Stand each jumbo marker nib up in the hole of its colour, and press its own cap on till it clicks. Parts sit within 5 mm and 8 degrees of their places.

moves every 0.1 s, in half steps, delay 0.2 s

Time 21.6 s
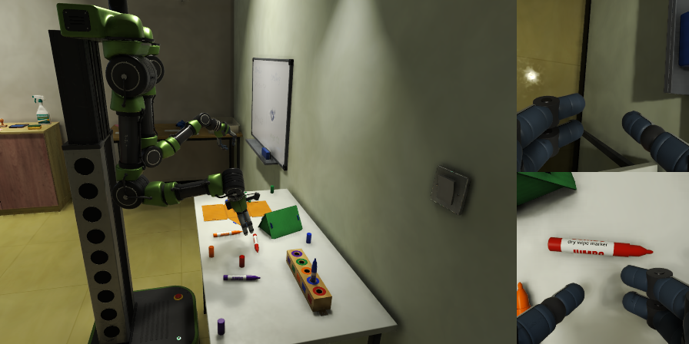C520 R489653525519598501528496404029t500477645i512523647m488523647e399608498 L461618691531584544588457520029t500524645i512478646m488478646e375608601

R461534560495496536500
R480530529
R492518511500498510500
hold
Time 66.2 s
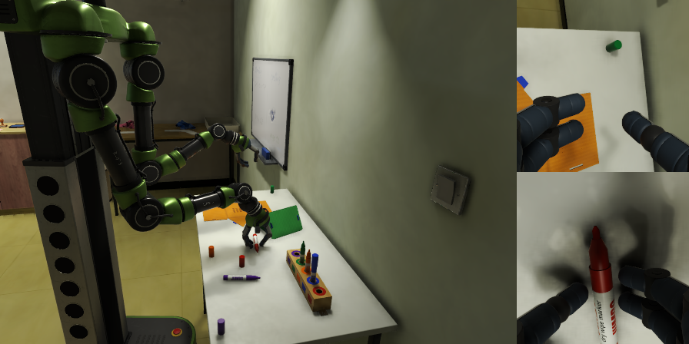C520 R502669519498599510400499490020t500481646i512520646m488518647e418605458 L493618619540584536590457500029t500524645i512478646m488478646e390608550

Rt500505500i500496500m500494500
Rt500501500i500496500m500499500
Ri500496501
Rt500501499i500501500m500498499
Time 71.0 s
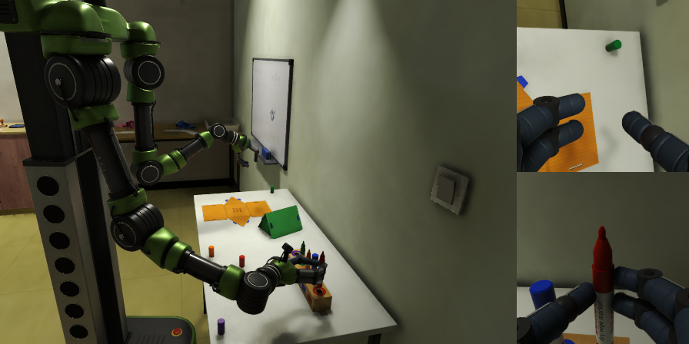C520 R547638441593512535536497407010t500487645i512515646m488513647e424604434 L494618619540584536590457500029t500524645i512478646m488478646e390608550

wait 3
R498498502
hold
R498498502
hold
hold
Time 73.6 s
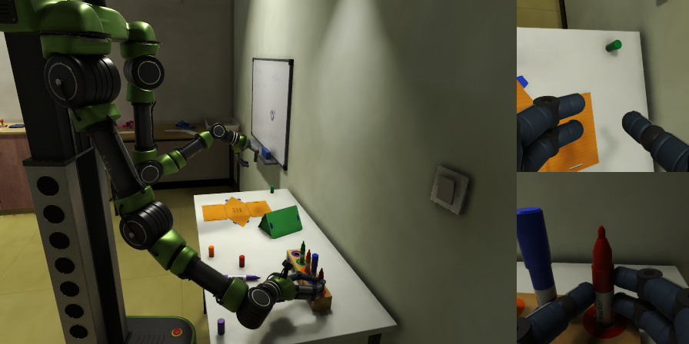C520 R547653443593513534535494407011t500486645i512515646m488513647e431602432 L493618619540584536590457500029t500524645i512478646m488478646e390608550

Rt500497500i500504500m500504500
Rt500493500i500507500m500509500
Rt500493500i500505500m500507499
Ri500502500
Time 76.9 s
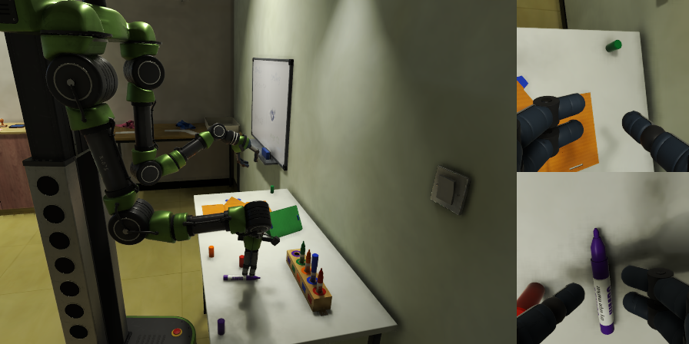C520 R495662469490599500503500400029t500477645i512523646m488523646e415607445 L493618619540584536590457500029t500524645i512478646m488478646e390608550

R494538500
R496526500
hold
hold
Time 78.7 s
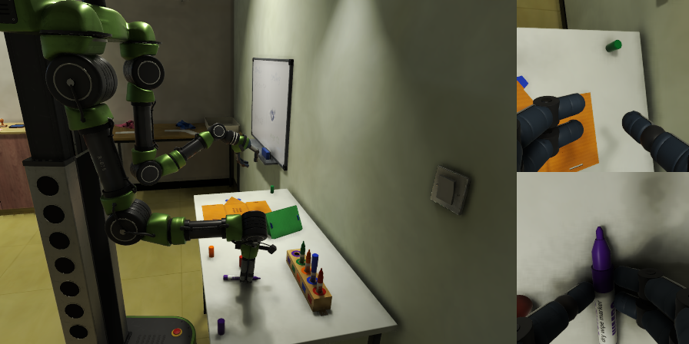C520 R494669469490600500503500400014t500485646i512516647m488515647e414607445 L493618619540584536590457500029t500524645i512478646m488478646e390608550

Rt500520492i500488496m500485495
R498492500500498498500t500521490i500486494m500483493
R498474500500498496500t500519491i500485494
R508454506501496482500m500482493
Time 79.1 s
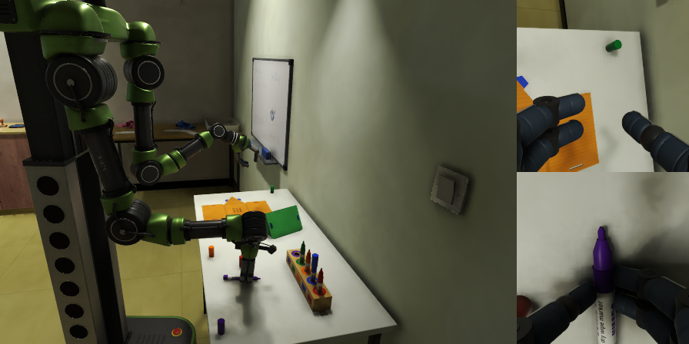C520 R494669469490600500503500400010t500488645i512516646m488514647e414607445 L493618619540584536590457500029t500524645i512478646m488478646e390608550

R521436515505496462500
R535432525508492442500
R545436530509492426500
R551442534509490418500
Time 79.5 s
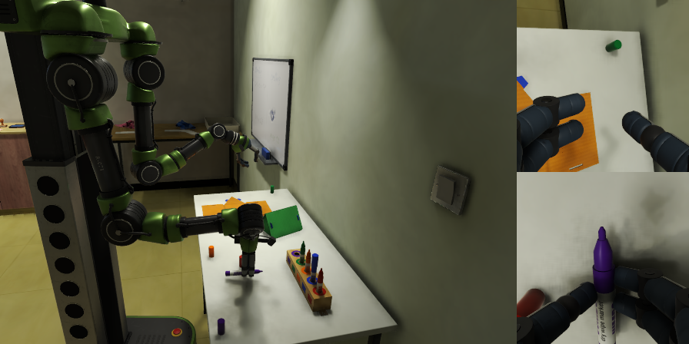C520 R497661471506600501505501400010t500488645i512516646m488514647e408608444 L494618619540584536590457500029t500524645i512478646m488478646e390608550

R553448536509490414500
R555452536511488414500
R555454536511488412500
R557456536511490412500
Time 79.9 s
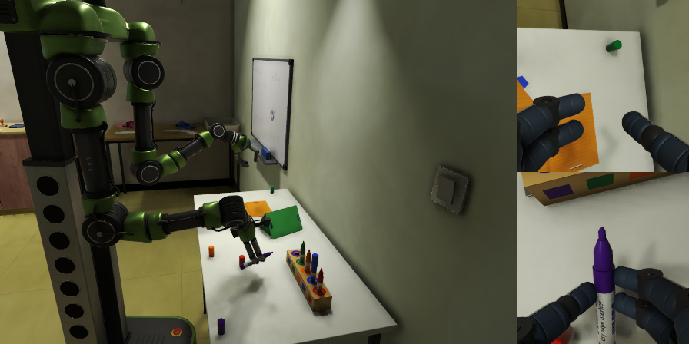C520 R507652477549587508512503401010t500488645i512516646m488514647e396608443 L493618619540584536590457500029t500524645i512478646m488478646e390608550

R557456536511490412500
R559458534511490412500
R561458534511490412500
R567464532509492420500
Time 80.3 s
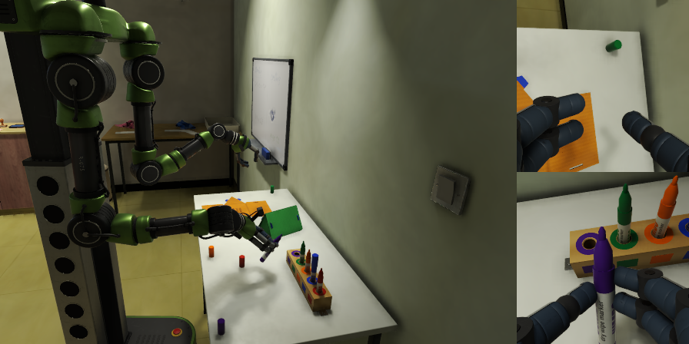C520 R517644484583554517520501402010t500488645i512516646m488514647e390608442 L493618619540584536590457500029t500524645i512478646m488478646e390608550

R575470529508494434500
R575478525504496454500
R569486520503498470500
R551492514
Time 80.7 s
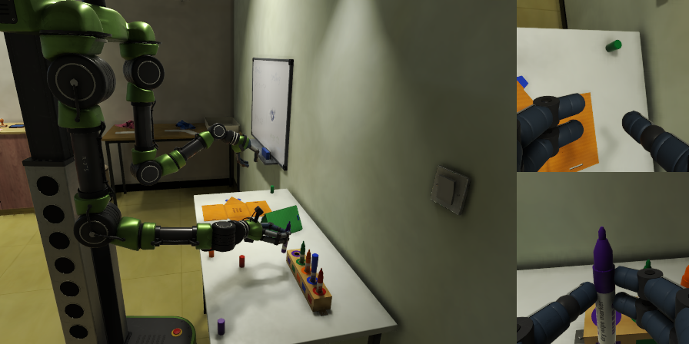C520 R529639489596518522523498403010t500488645i512516646m488514647e397608443 L494618619540584536590457500029t500524645i512478646m488478646e390608550

R530496507
hold
hold
hold
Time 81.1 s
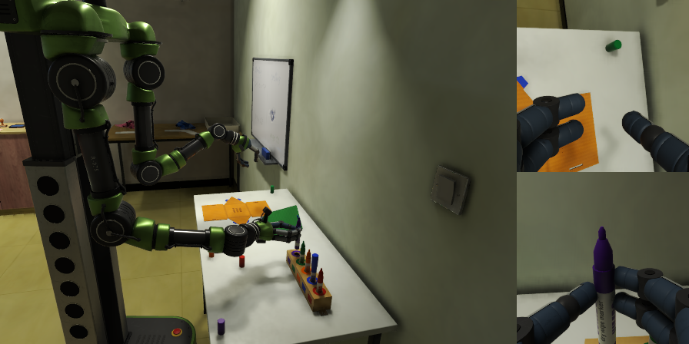C520 R536638491597512523523497403010t500488645i512516646m488514647e404608444 L494618619540584536590457500029t500524645i512478646m488478646e390608550

hold
R498512500498500500500
R498526500496500502500
R498534500
R498536500
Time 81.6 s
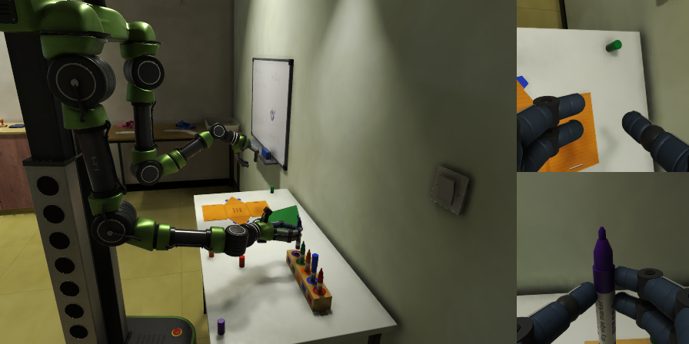C520 R536638491597512523523496403010t500488645i512516646m488514647e405608445 L493618619540584536590457500029t500524645i512478646m488478646e390608550

R498542498
R498548498
R498554498
R498554500
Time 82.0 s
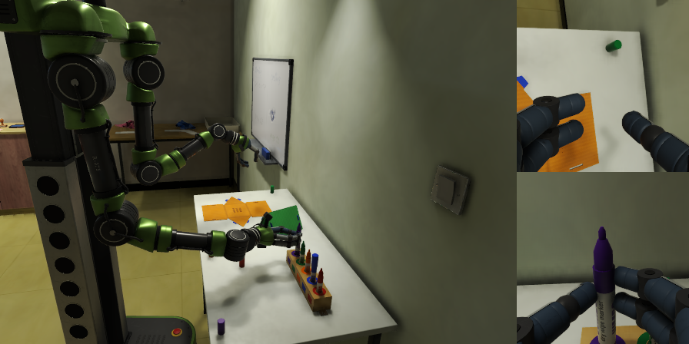C520 R536645491597513523524495403010t500488645i512516646m488514647e407608445 L493618619540584536590457500029t500524645i512478646m488478646e390608550

R498542500
Rt500517492i500484493
hold
hold
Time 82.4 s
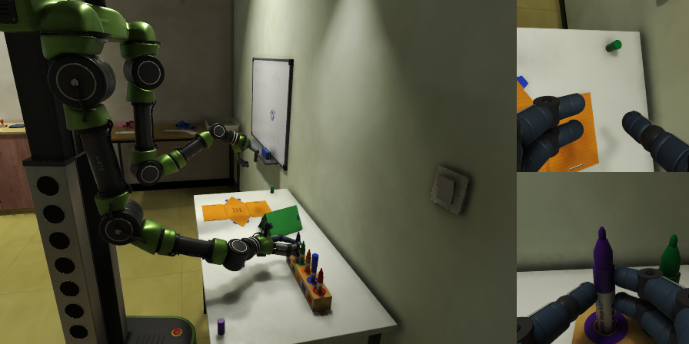C520 R536653491597513523523495403010t500488645i512516646m488514647e410608446 L493618619540584536590457500029t500524645i512478646m488478646e390608550

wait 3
R498500498
hold
hold
Rt500509497i500492498m500491497
Rt500501500i500499500m500500501
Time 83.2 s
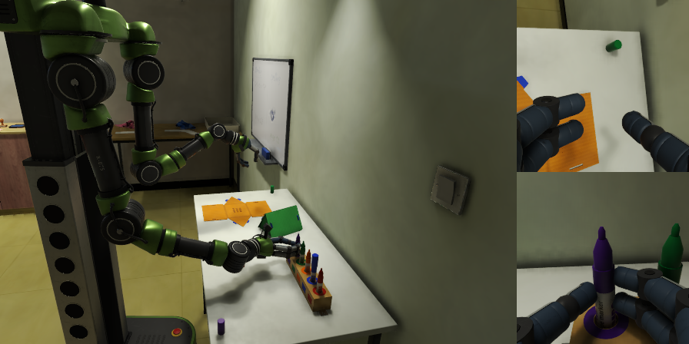C520 R536653491597513523524495403010t500488645i512515646m488514647e410608446 L493618619540584536590457500029t500524645i512478646m488478646e390608550

Rt500499500i500501500m500502500
Rt500497500i500503500m500503500
Rt500497499i500504499m500503499
R500500500t500491499i500508499m500507499
Rt500492500i500506500
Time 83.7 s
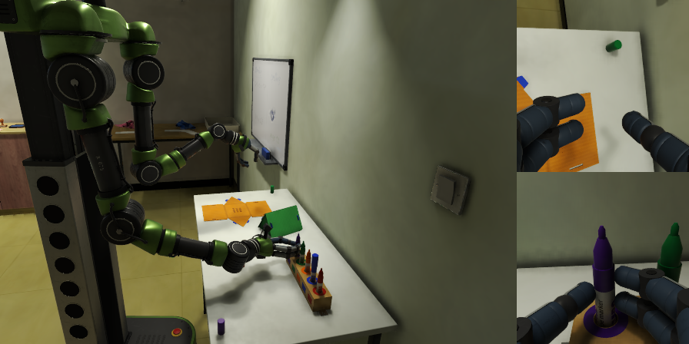C520 R536654491597513523524495403015t500485646i512518647m488517648e410608446 L493618619540584536590457500029t500524645i512478646m488478646e390608550

Ri500502501m500504500
hold
hold
R490492496
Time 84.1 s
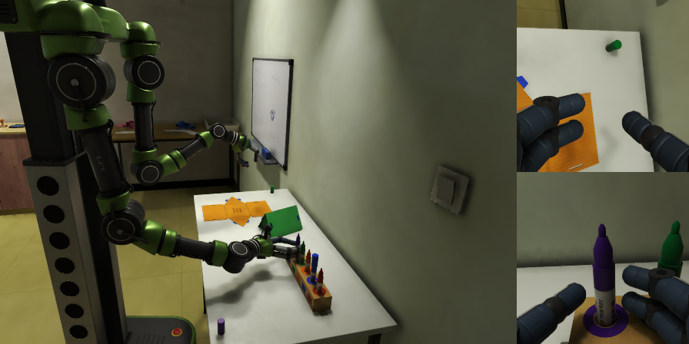C520 R536654491597513523523495403028t500477645i512524646m488522647e410608446 L493618619540584536590457500029t500524645i512478646m488478646e390608550

R476484491500502504500
R453478472502506514500
R432474444505514530500
R417476413508520548500
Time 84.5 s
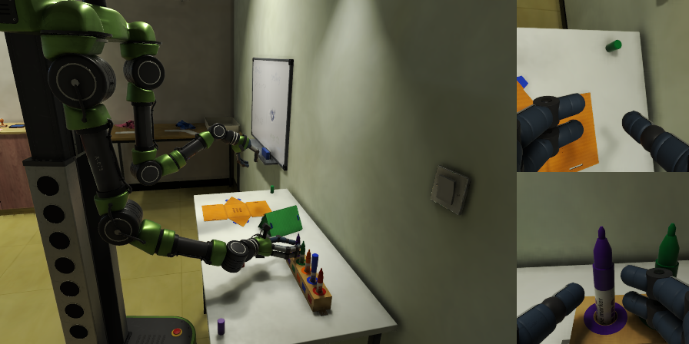C520 R533652490596515522523496403029t500477645i512523647m488523647e406608445 L494618619540584536590457500029t500524645i512478646m488478646e390608550

R410480387510526562500
R410484371512530572500
R409490363513534576500
R411492361513536580500
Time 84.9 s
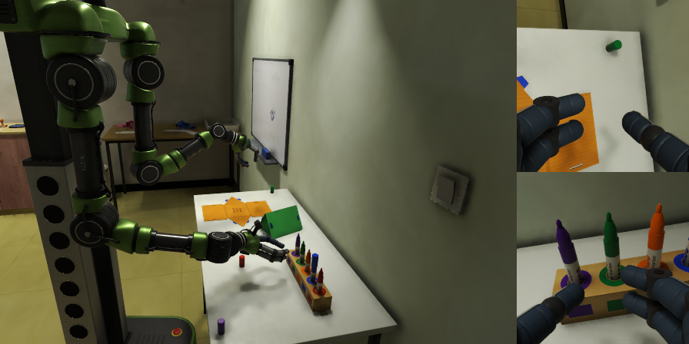C520 R521650477592538514514504401028t500477645i512522647m488523647e392608442 L493618619540584536590457500029t500524645i512478646m488478646e390608550

R411496359513538580500
R411496359513540582500
R409498357513540580500
R411496359513540578500
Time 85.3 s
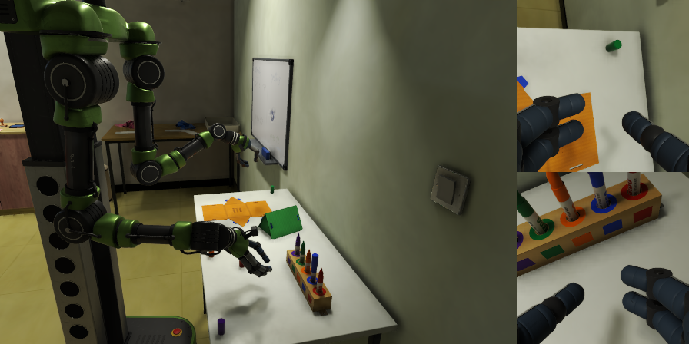C520 R507649455570572503492512401029t500477645i512522647m488523647e382607445 L493618619540584536590457500029t500524645i512478646m488478646e390608550

R411496359513538576500
R413498361513538574500
R415502365510536570500
R430512386508530560500
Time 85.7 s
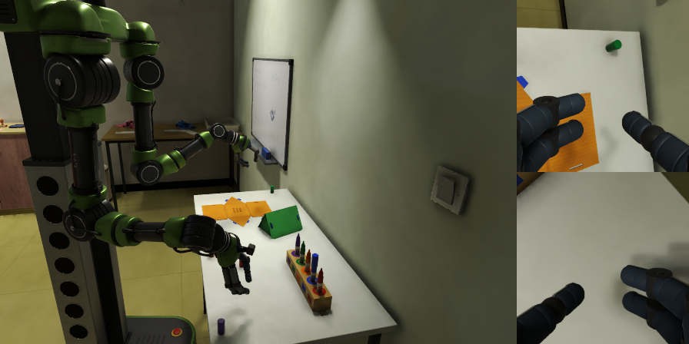C520 R491649430530595498463510408029t500477645i512522647m488523647e388608448 L493618619540584536590457500029t500524645i512478646m488478646e390608550

R451526422505522544500
R473532457505514528500
hold
R494512494500502506500
